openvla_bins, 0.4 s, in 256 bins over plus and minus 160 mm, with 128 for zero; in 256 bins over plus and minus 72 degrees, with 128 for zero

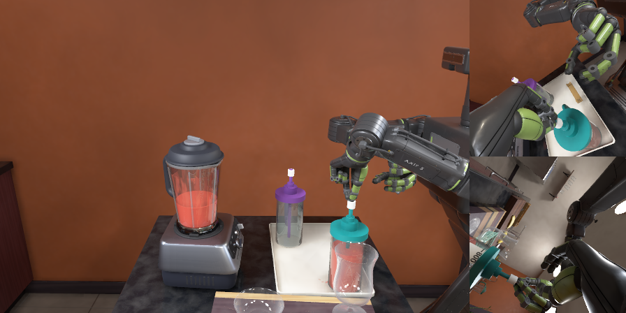R 394 70 1023, -88 19 -44, 47 21 -86, 24, tips 15 27 124, 24 66 125, 6 66 125, -10 40 66, -21 39 60. L 298 99 982, 1 95 32, 5 32 -95, 0, tips 15 -41 124, 24 -50 125, 7 -50 125, -10 -41 60, -21 -40 54. Base. Camera 1604, -1 -95 -31

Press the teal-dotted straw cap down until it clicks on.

128 128 128 128 128 128 64 128 128 128 128 128 128 128 128 128 128 128 128 128 128 128 129 137 131 128 128 128 0 131 110 118 125 137 124 127 136 123 128 127 127 128 128 128 128 128 128
